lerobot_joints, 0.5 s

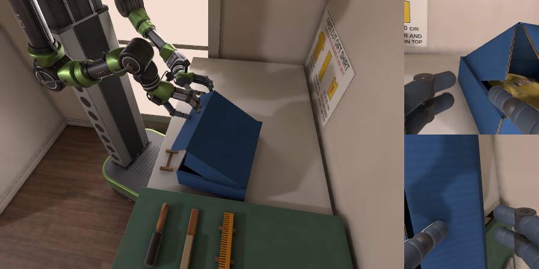R joints -12 -15 130 5 -101 -2, 472 -113 210, 77 26 -59, 58 11 81, 44, tips 0 -32 145, 12 29 147, -12 29 147. L joints -14 -32 97 121 -40 -33, 416 88 132, 99 -14 -8, -14 -99 6, 31, tips 0 25 145, 12 -23 147, -12 -24 147. Torso joints 719. Base. Camera 773 -562 730, -33 56 -76, 87 49 -2
{"right_j1.pos": -12.3, "right_j2.pos": -14.8, "right_j3.pos": 129.5, "right_j4.pos": 4.8, "right_j5.pos": -100.8, "right_j6.pos": -1.6, "right_grip.pos": 35, "right_thumb_x.pos": 0.0, "right_thumb_y.pos": -31.7, "right_thumb_z.pos": 145.4, "right_index_x.pos": 11.5, "right_index_y.pos": 29.1, "right_index_z.pos": 146.9, "right_middle_x.pos": -11.5, "right_middle_y.pos": 29.3, "right_middle_z.pos": 147.0, "left_j1.pos": -14.2, "left_j2.pos": -31.9, "left_j3.pos": 97.2, "left_j4.pos": 120.5, "left_j5.pos": -40.2, "left_j6.pos": -32.7, "left_grip.pos": 25, "left_thumb_x.pos": 0.0, "left_thumb_y.pos": 24.8, "left_thumb_z.pos": 145.4, "left_index_x.pos": 11.5, "left_index_y.pos": -23.3, "left_index_z.pos": 146.6, "left_middle_x.pos": -11.5, "left_middle_y.pos": -23.9, "left_middle_z.pos": 146.6, "t1.pos": 718.9, "forward.pos": 0.0, "left.pos": 0.0, "turn_left.pos": 0.0}

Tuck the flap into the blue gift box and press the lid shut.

{"right_j1.pos": -12.3, "right_j2.pos": -14.8, "right_j3.pos": 129.4, "right_j4.pos": 4.8, "right_j5.pos": -100.7, "right_j6.pos": -1.7, "right_grip.pos": 35, "right_thumb_x.pos": 0.0, "right_thumb_y.pos": -32.1, "right_thumb_z.pos": 145.8, "right_index_x.pos": 11.5, "right_index_y.pos": 28.5, "right_index_z.pos": 146.9, "right_middle_x.pos": -11.5, "right_middle_y.pos": 29.0, "right_middle_z.pos": 147.0, "left_j1.pos": -14.4, "left_j2.pos": -31.7, "left_j3.pos": 97.0, "left_j4.pos": 120.8, "left_j5.pos": -40.1, "left_j6.pos": -32.9, "left_grip.pos": 25, "left_thumb_x.pos": 0.0, "left_thumb_y.pos": 24.7, "left_thumb_z.pos": 145.3, "left_index_x.pos": 11.5, "left_index_y.pos": -23.2, "left_index_z.pos": 146.5, "left_middle_x.pos": -11.5, "left_middle_y.pos": -23.4, "left_middle_z.pos": 146.5, "t1.pos": 718.9, "forward.pos": 0.0, "left.pos": -0.1, "turn_left.pos": 0.0}
